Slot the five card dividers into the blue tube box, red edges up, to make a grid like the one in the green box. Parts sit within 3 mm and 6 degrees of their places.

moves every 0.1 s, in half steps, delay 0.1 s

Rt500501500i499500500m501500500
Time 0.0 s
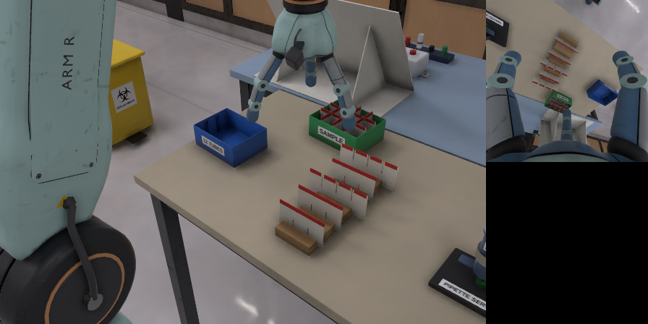C536 R516591411500600500428500569142t500418647i571541647m429541647e470490347

R503508503500506500500t500512500i490494500m510494500
R508520509500516500500
R514530512500526500500t500510499i491495499m509495499
R515536513500532500500t500507499i491495499m509495499
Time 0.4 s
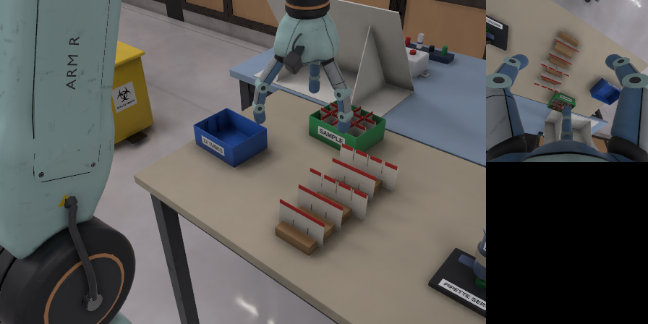C536 R517594412500600500434500575125t500429647i561535647m439535647e471490349

R516538515500534500500t500506500i490495500m510495500
R515536516500536500500t500505500i490494500m510494500
R515536516501536499500t500506500i489494500m511494500
R516538515501536499500t500507500i490494500m510494500
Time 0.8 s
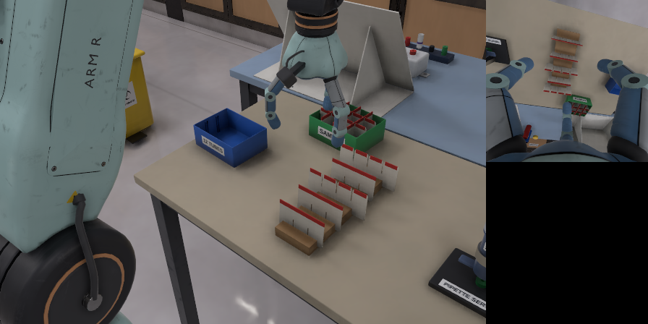C536 R521602415499600500456500590103t500437647i550529647m450529647e476494355

R516538515500536500500t500508500i490494500m510494500
R516538515500536500500t500509500i490494500m510494500
R516538515501536499500t500509500i490494500m510494500
R516536515501536499500t500509500i490494500m510494500
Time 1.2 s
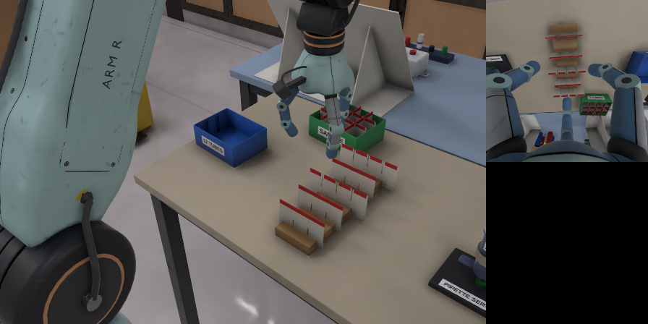C536 R524610418500600500482500598077t500447646i538522647m462522647e480498361

R515536516500536500500t500511500i490494500m510494500
R515538516500536500500t500512500i489494500m511494500
R516538515500536500500t500512500i489494500m511494500
R515536513501536499500t500512500i494497500m506496500
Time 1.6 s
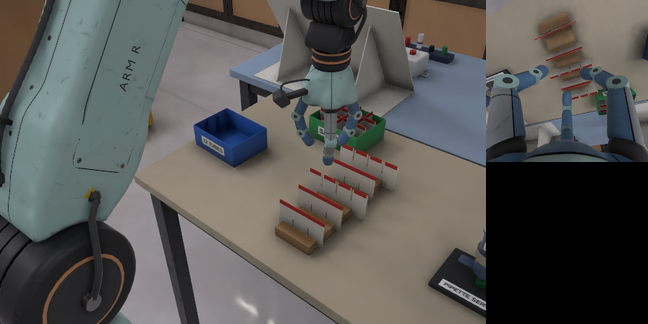C536 R528618422499600499510501600049t500461647i525515647m475515647e485502366

R515536513501536499500t500512500i495497500m505497500
R514536515500534500500t500512500i497498500m503498500
R514538515500534500500t500503499i493496498m507496498
R514540515501536499500t500510496i483490492m517490492
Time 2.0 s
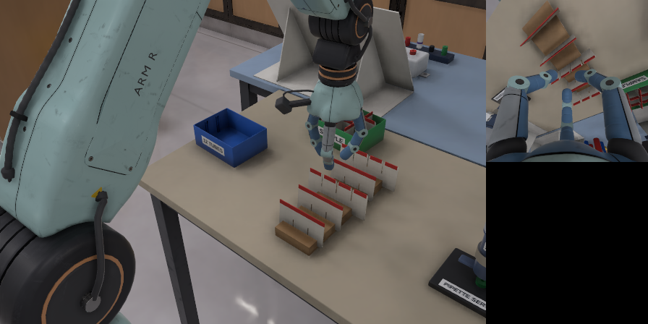C536 R531627425500600500537501593030t500476647i519511647m481511647e489508371

R514538512501536499500t500504499i496498498m504498498
R512540510500536500500t500509498i494496497m507496497
R507534507500532500500t500498502i509505504m491505504
R504524504501528499500t500497502
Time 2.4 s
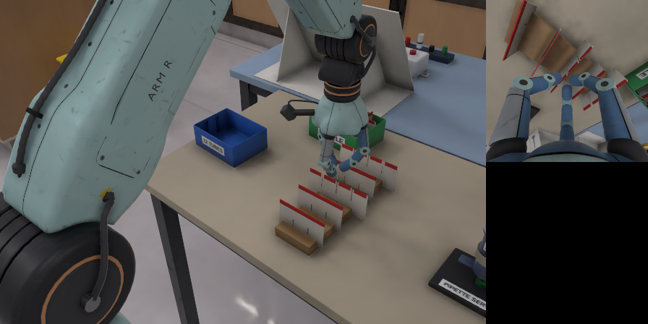C536 R534635427499600499560501580010t500483644i510506643m490506643e494514376

R501512501501518499500
R500506500
hold
hold
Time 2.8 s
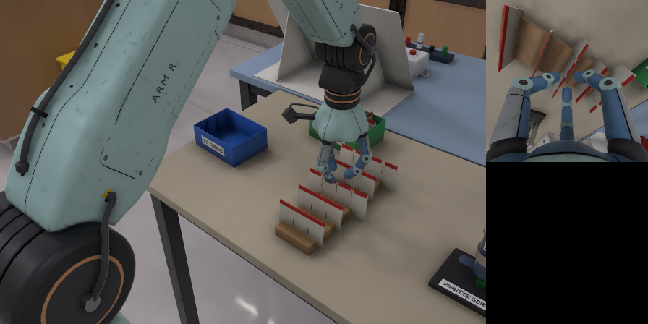C536 R534638428500600500569500573025t500479646i518510646m482510646e495516377

hold
R501508499t500505500i496498500m504498500
R503516497
R504522499t500505500i496498500
R503522500t500505500i496498500m504498500
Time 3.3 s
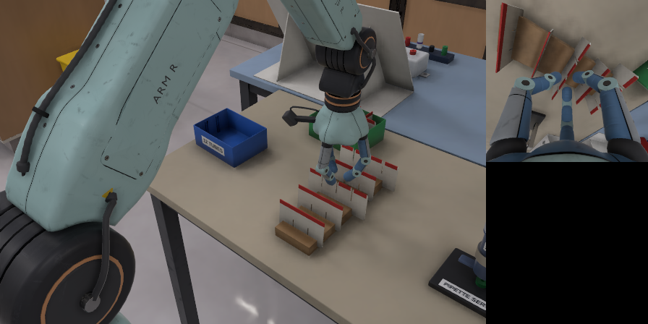C536 R534640427500600500569500573019t500483647i515509646m485509646e495517378

R500518500t500505500i496498500m504498500
R500512500t500505500i496498500m504498500
R500508500t500505500i496497500m504498500
Rt500505500i496497500m504498500
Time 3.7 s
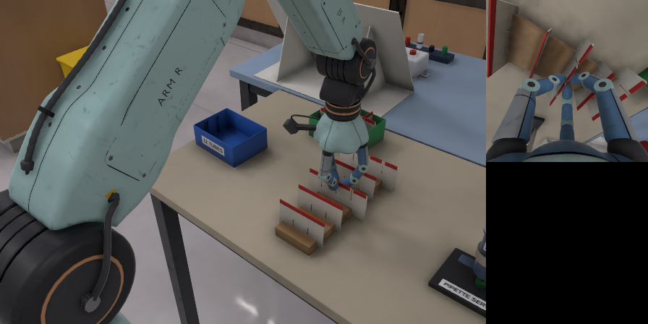C536 R535644427500600500569500573009t500488647i511507646m489507646e497519379

Rt500503500i496497500m504497500
Rt500499500i495497500m500499500
Ri495496499
Rt500507497i495496496m506496496
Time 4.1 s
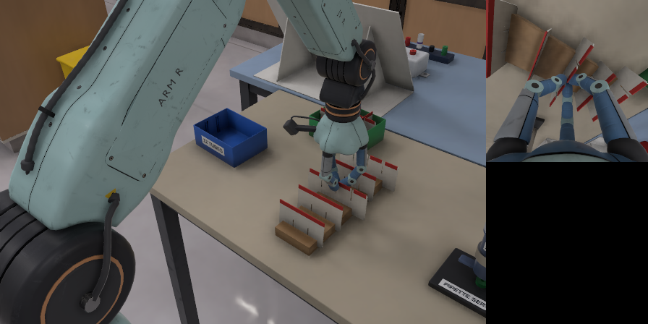C536 R535644427500600500569500573003t500490647i508505648m492506647e497519379

Rt500512495i490493492m512493493
R500496500t500515492i486491489m516491490
R500488500t500513493m514491491
R500472500
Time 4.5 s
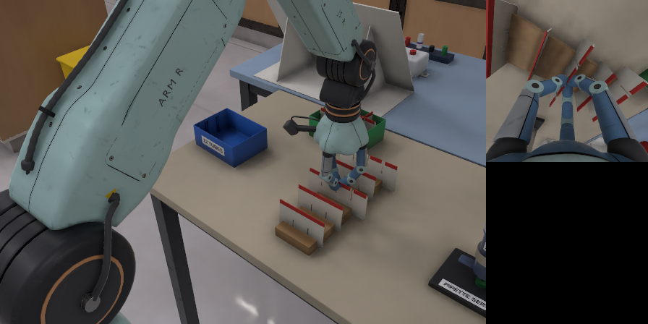C536 R535644427500600500569500573000t500492647i506505646m494505646e497519379

R499458501i488491491
R493440507
R482428516
R465434533
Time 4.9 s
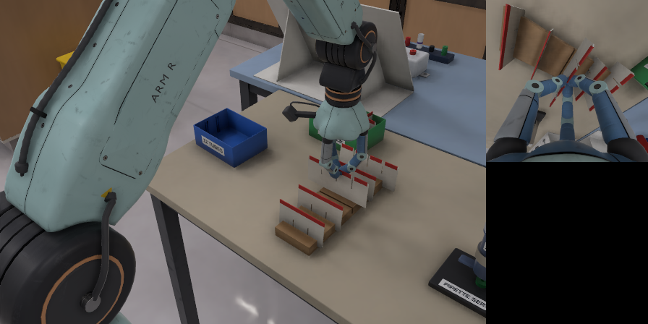C536 R534635428500600500569500573000t500492647i506505646m494505646e494514376

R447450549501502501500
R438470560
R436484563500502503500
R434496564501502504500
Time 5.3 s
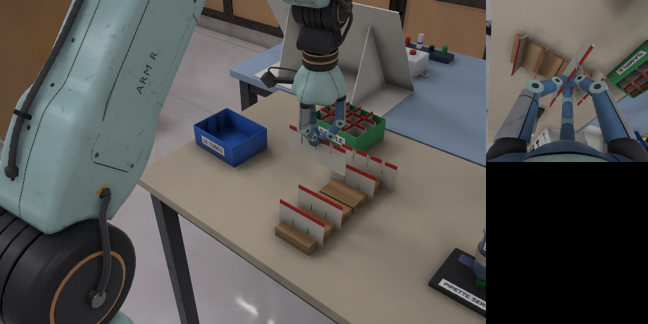C536 R524623438500600501569499572000t500492647i506505646m494505646e487510377

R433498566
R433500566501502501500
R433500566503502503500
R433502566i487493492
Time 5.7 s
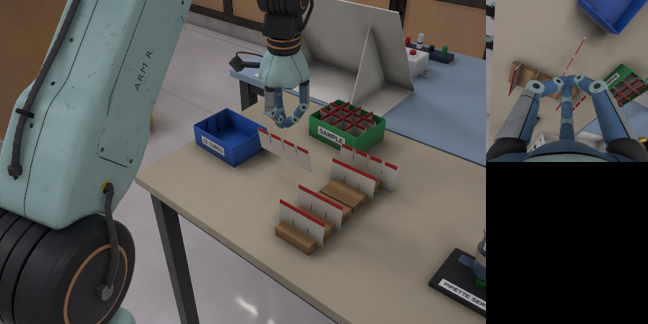C536 R509623452499600501570500571000t500495645i506503645m494503645e481513383

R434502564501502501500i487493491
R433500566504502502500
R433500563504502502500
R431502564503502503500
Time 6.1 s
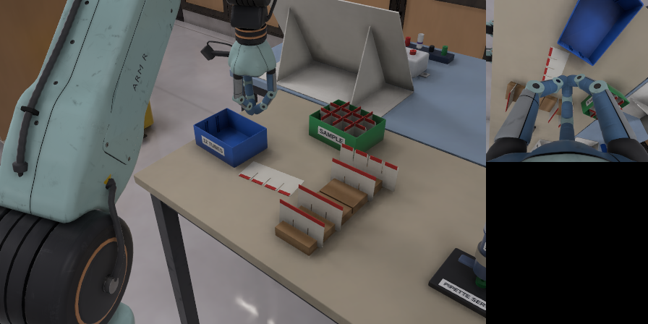C536 R494623467497600503571500570000t500494646i506503646m494504645e476518391

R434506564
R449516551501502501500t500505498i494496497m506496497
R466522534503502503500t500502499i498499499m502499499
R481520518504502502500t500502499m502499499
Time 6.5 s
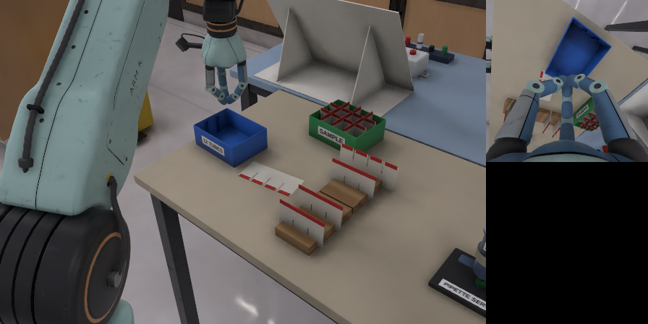C536 R480625480496600503572501569000t500494646i506503646m494504646e470526399

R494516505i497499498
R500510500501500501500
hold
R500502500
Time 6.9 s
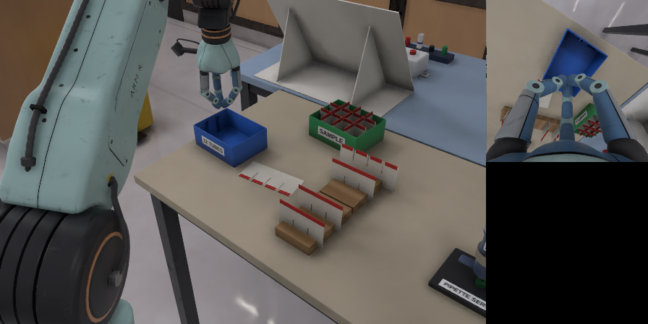C536 R477628482495600505573500569000t500493647i507504646m493504646e469528401

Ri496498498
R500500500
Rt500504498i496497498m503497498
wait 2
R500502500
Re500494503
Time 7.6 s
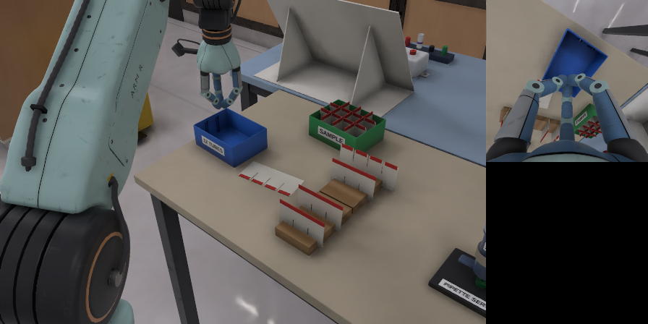C536 R477628482495600505573500569000t500493647i507504646m493504646e469528401

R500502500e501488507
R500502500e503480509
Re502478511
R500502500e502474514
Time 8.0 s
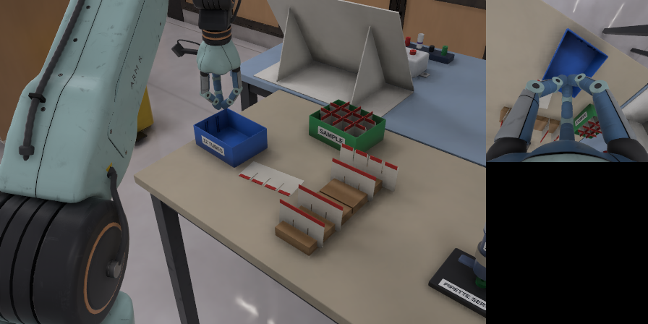C536 R477629482495600505573500569000t500493647i507504646m493504646e470526402

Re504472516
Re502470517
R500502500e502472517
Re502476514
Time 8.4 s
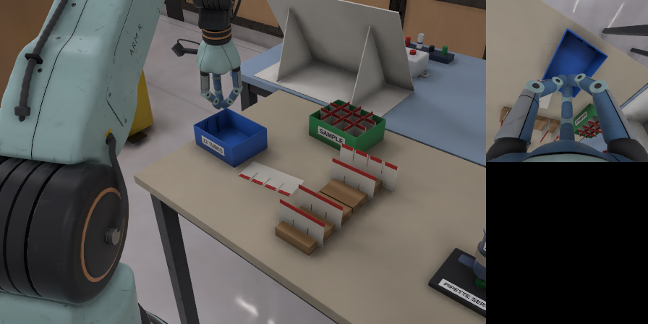C536 R478629482495600505573500568000t500493647i507504646m493504646e470520405

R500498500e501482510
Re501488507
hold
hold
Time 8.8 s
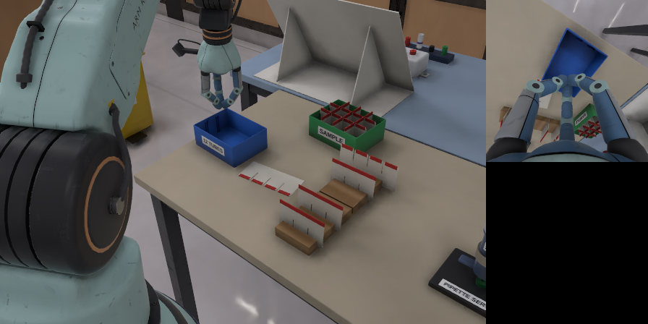C536 R478628482495600505573500569000t500493647i507504646m493504646e471516408

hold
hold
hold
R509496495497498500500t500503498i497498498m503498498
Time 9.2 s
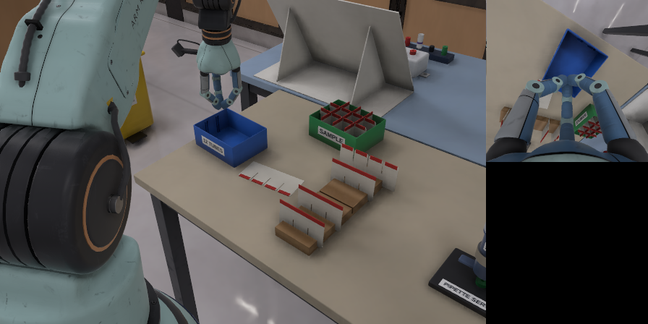C536 R477628482495600505573500569000t500493647i507504646m493504646e471516408

R519492485497494500500t500496500i503502500m497502500
R538494470497492500500t500484501i513507501m487507501
R555498457494492500500t500481500i518511501m482510501
R567498449494492500500t500482500m484509501
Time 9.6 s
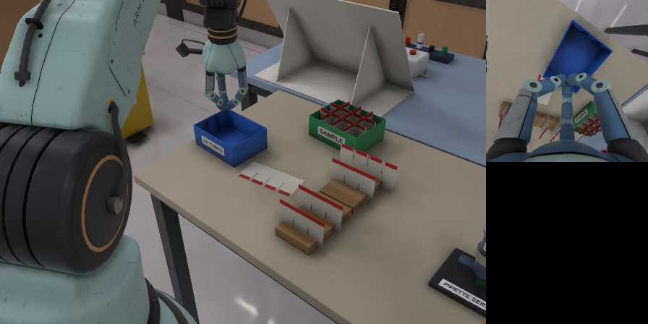C536 R482628478495600503570501571008t500487647i510506646m490506646e473514407

R571500442494492500500i509506500
R573504440494492500500
R570512443494492500500t500499500
R563534450496492498500i501500500
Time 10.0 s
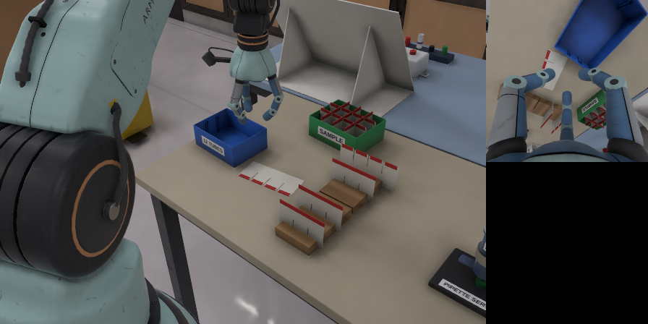C536 R497628466495600499566504575043t500470647i525515647m475515647e481510402

R551558461496492498500
R531578477494492500500
R512586492494492500500
R503578497
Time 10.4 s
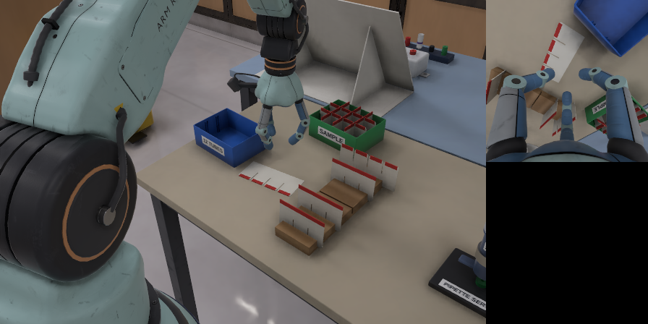C536 R508640457495600495561507579044t500470647i526515647m474515647e488516402

R500560500
R500538500
R500520500
R500510500
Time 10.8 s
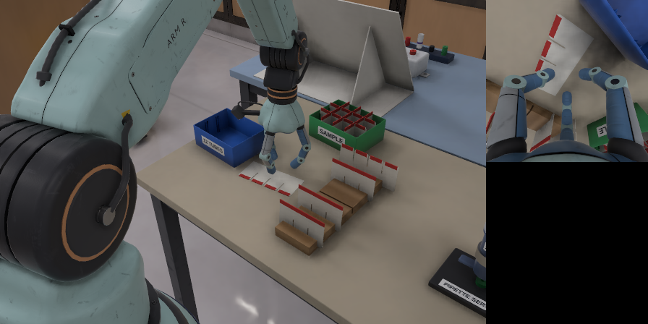C536 R508653457495600493559508580044t500470647i526515647m474515647e490526407

hold
hold
hold
hold
R499506499
